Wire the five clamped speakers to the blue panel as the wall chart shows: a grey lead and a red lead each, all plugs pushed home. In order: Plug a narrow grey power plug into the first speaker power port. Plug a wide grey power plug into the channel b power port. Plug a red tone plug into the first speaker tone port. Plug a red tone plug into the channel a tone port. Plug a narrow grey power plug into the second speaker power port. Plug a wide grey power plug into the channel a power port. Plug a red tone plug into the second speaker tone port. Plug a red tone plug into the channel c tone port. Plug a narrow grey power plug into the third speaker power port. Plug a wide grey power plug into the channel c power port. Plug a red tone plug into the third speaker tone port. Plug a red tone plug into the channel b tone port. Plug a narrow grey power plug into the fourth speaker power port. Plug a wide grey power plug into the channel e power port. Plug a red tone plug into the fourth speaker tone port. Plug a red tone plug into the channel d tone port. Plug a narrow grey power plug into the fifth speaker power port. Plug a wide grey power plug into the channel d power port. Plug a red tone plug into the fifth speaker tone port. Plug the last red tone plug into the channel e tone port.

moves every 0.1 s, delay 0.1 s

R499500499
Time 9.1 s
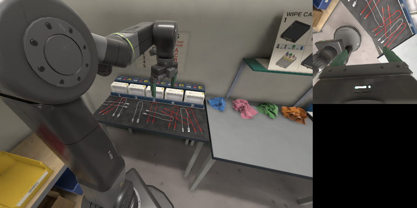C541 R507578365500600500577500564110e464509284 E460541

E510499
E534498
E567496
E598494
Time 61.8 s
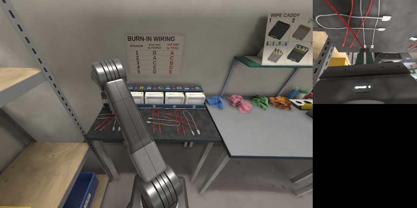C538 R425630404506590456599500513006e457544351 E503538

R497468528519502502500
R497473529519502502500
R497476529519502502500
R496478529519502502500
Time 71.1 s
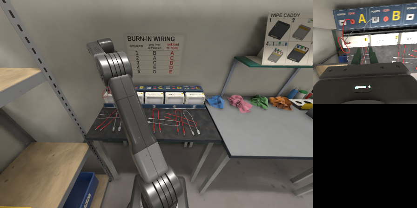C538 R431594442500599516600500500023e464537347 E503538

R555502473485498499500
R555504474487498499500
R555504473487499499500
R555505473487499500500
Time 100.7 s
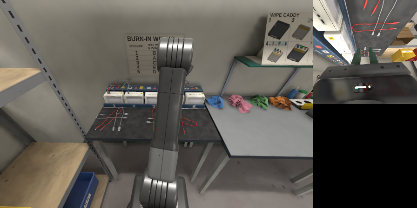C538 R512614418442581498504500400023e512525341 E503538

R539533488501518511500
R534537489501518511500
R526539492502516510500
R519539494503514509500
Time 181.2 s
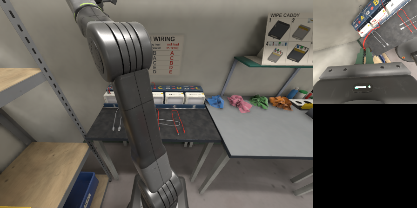C538 R435527406481592535579535450006e483514311 E503538

R525502461503483496500
R526505461503483495500
R525510462503483495500
R523519466503483495500
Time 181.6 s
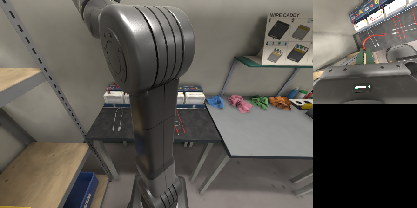C538 R445528389478591535591532475006e497510293 E503538

R521529470503484494500
R516540480503486493500
R512547491503488493500
R510550504503489494500
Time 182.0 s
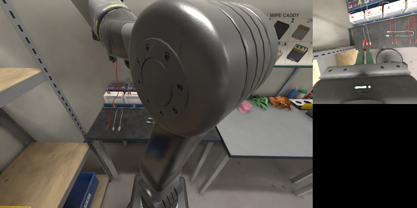C538 R454541377478591534597524499006e509510278 E503538

R510548515504489495500
R513544524505488495500
R516539530505486496500
R518534535506484497500
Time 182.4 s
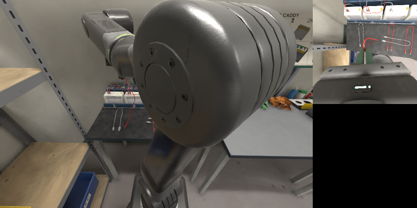C538 R459562382479591536597515518006e508510277 E503538

R519531538506484498500
R520529539506484499500
R520527540506483500500
R520525540506483500500
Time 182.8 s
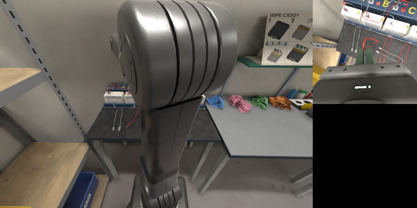C538 R467577398473589537590510542006e502509287 E503538

R520525540506483501500
R520525540506483501500
R520525540505483501500
R519526538505483502500
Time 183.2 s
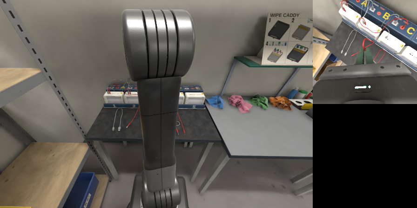C538 R476588416462585536576507565006e498511306 E503538

R519527537505484503500
R518529537505485503500
R517531534504486502500
R514532529504488502500
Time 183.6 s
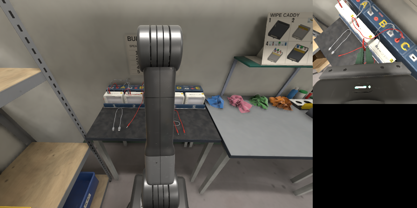C538 R484601433450581530557504582006e501518329 E503538

R511531523504491501500
R507527514503495501500
R504521508502498500500
R502511503
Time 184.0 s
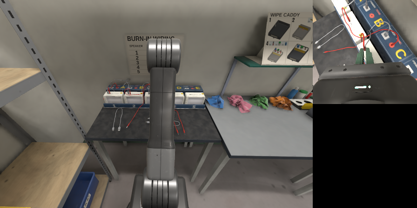C538 R489615443445579527545501589006e504527345 E503538

R501503500
hold
hold
hold
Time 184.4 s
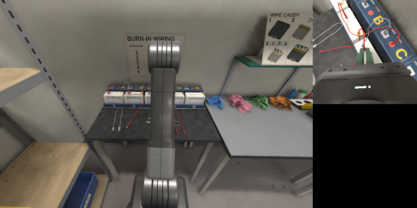C538 R490618444445579527544500590006e505528347 E503538

hold
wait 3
R499502499
R498504499501500501500
R499505499
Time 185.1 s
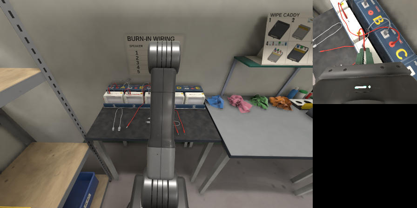C538 R489618444445579527544500590006e505528347 E503538

R500505499
R500506499
R500506499
R500507499
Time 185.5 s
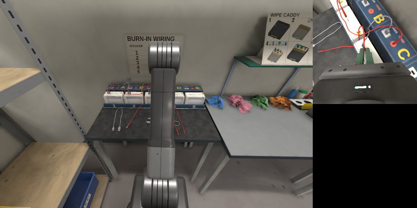C538 R489621444444578528544500590006e505529348 E503538

R500508499
R500508499
R500510499
hold
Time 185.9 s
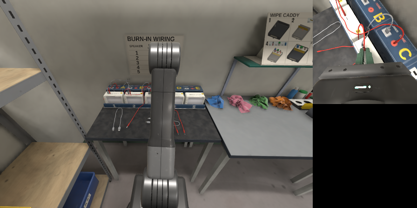C538 R489623445444577529544499590006e505529349 E503538

R499506499
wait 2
R500503499
R500501499499500499514
R500501499499500499513
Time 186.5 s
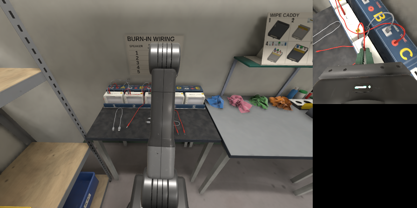C538 R489624445443577528544499590006e505530349 E503538

hold
hold
hold
R499499498
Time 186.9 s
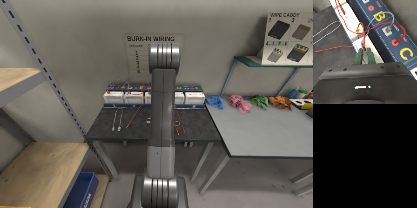C538 R489624445444578528544500590020e505530349 E503538

R500496497
R506488494500502498500
R511478489498504496500
R507473483496507494500
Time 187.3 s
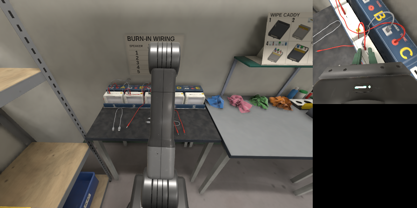C538 R490622443445579528545500589019e505528347 E503538

R501476481495510491500
R496481481493512489500
R492485482492512489500
R490489484492512489500
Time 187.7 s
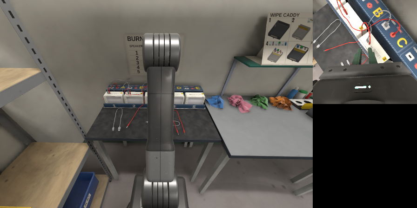C538 R491612436460587528558500582019e501521336 E503538

R488492484491512489500
R487494484491513490500
R487495484491513491500
R487495484490513491500
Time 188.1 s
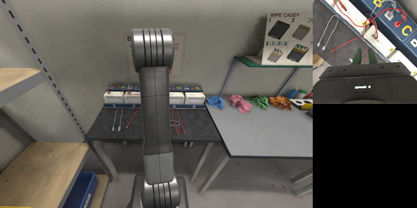C538 R486608429479595522572500569019e495519330 E503538

R486496485490512492500
R485499485489512493500
R484500484488513493500
R484500484488512493500
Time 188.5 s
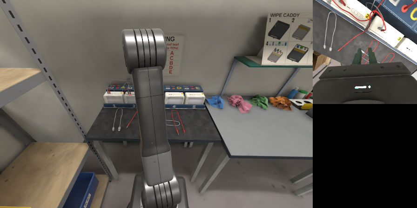C538 R480607423494599509584500554019e490519330 E503538

R484501484488512494500
R484502484488512495500
R484504484488512495500
R485506484488513496500
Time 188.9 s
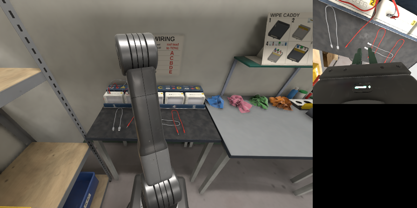C538 R473608416504600491593500538019e485522334 E503538

R484507485487513497500
R485508485487512497500
R485511485487512498500
R485513485486512499500
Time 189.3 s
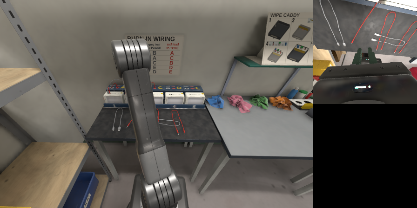C538 R466611410506596471598499519019e480526340 E503538

R486515486486513499500
R486519487487513500500
R487522488487512500500
R489527489487512501500
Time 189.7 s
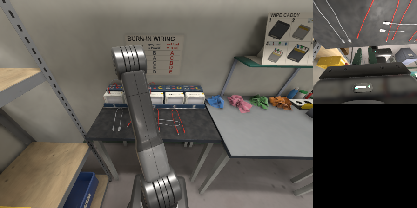C538 R459618404500588452600500500019e477532348 E503538

R490532490487513502500
R492536492488512502500
R494539494489511502500
R497535496491509503500
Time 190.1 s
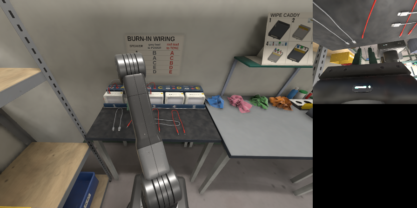C538 R454632400489576437598499482019e475541357 E503538

R499527498494506502500
R500515499
hold
hold
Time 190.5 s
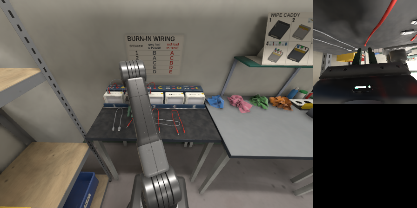C538 R453644399481569431596499472019e475548365 E503538

hold
hold
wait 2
R498504488501504500500
R495509477503506500500
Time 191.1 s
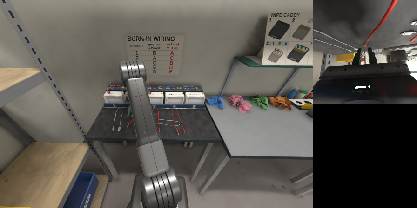C538 R453644399481570431596500472019e475548365 E503538

R495511476504506499500
R496511481503505499500
R497511487502503500500
R499509492501502500500
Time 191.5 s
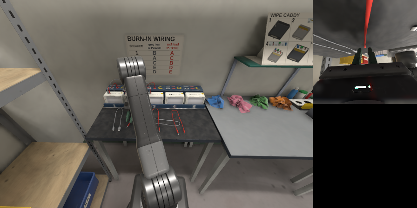C538 R451649390475573436593500464019e475543360 E503538

R500505496
hold
hold
R501499499500500500481
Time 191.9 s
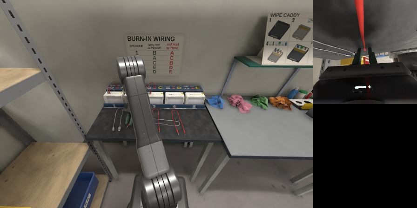C538 R450652388474573437593500462019e474543360 E503538

hold
hold
hold
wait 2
R501486502502499499500
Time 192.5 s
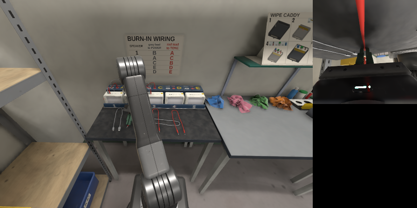C538 R450652388474573437593500462006e475543360 E503538

R501471506505499498500
R501460511508498498500
R501457516510497497500
R501457522513496495500
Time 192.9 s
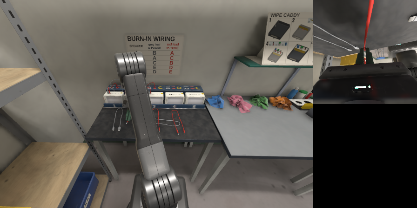C538 R451641391477578442593500464006e476537354 E503538

R502459526515496494500
R502464529516496495500
R502468530516496495500
R502472531517496495500
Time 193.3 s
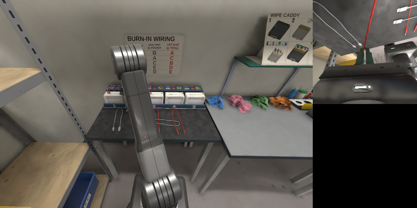C538 R451624403487590459595500470006e477530345 E503538

R502476531517495496500
R503479532517495496500
R503481533517496496500
R503483533517496496500
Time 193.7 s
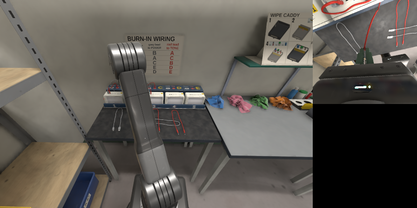C538 R452613417496598482597500477006e476528342 E503538

R503485534518495496500
R503487535518495497500
R502489535517496498500
R503492536518496498500
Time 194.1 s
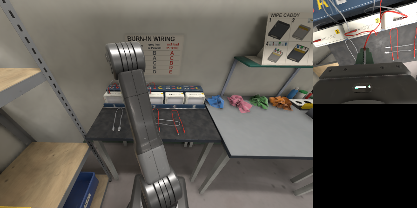C538 R453606433502600508599500483006e476528341 E503538

R503495537518495498500
R503497537518495498500
R503501538518496498500
R503506538518496499500
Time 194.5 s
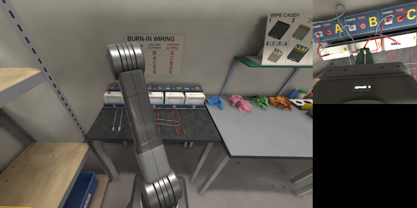C538 R454604449503594533600500490006e475529343 E503538

R503513537517496499500
R503521532515496499500
R503527525512497500500
R502527514508498501500
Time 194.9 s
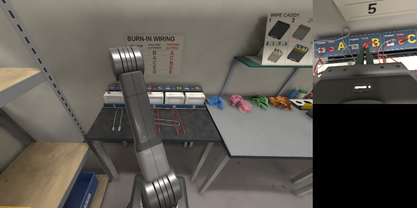C538 R455609466503583555600499496006e474533348 E503538

R502523505
R501513500501500500500
hold
hold
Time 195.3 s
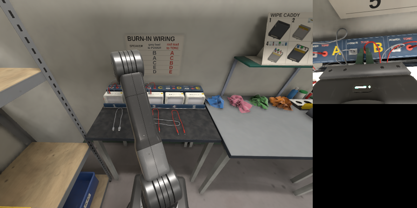C538 R455619470501579561600500498006e474536352 E503538

hold
hold
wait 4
R502502500501500500500
R503504500502500500500
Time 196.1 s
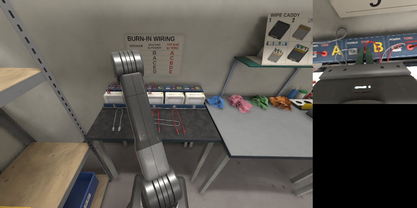C538 R455619470501579561600500498006e474536352 E503538

R503505500
R502504499
R501505499
R500506499
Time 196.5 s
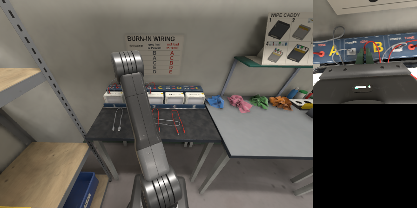C538 R456621470502578562600500498006e474537352 E503538

R501509499
R501509499
R501508499
R501510499
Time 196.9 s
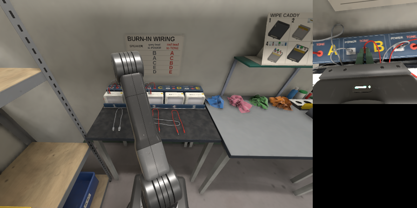C538 R456624470501578563600500498006e473537353 E503538

R501510499
hold
hold
R501503499
R501501499498500499517
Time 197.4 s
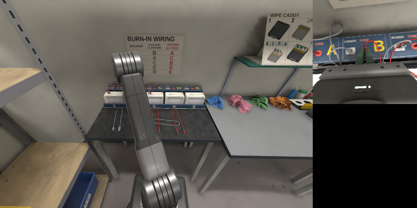C538 R456625470501577563600500498006e473538354 E503538

hold
hold
hold
hold
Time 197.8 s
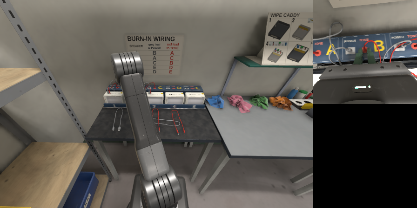C538 R456625470502578562600499498023e473538354 E503538

R501498499
R501496498
R501488491
R500478482499500501500
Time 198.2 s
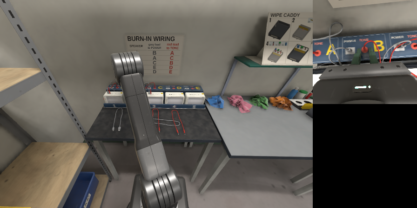C538 R456624469502579562600499498023e473538353 E503538

R500467475496500501500
R500461472493500500500
R500459471489501500500
R500460472485501500500
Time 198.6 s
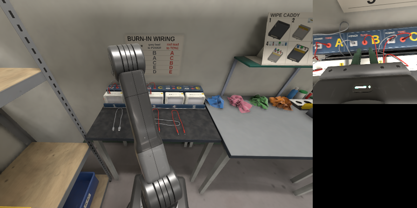C538 R456610459502583556600499498023e476530344 E503538

R499465476483500500500
R498472479482500501500
R496481479481499501500
R492488476481499500500
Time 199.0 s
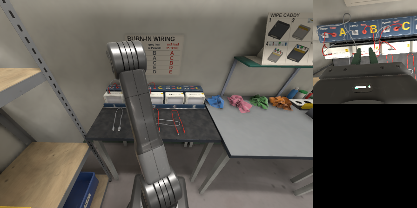C538 R454596449501594534600500498023e477527340 E503538

R489494473481499500500
R486498469482499500500
R485503467482498500500
R483507464481498500500
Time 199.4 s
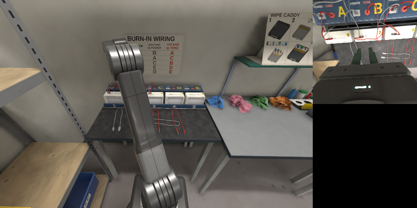C538 R449594437501600507600500500023e474530343 E503538

R482510463481498500500
R481512461481498500500
R480517459481499500500
R480521458482499499500
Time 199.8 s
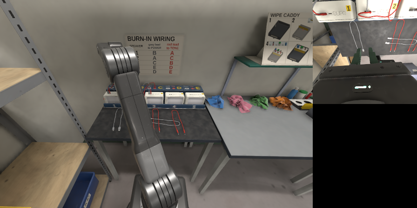C538 R441599421501598480600500503023e470532345 E503538

R480524458482498499500
R480528460482498500500
R482534464483499500500
R485538468484499499500
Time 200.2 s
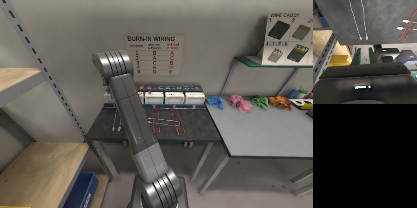C538 R431611403502589455600500505023e465535346 E503538

R488541474485498499500
R490544480486499499500
R494544486488499499500
R496542490490499500500
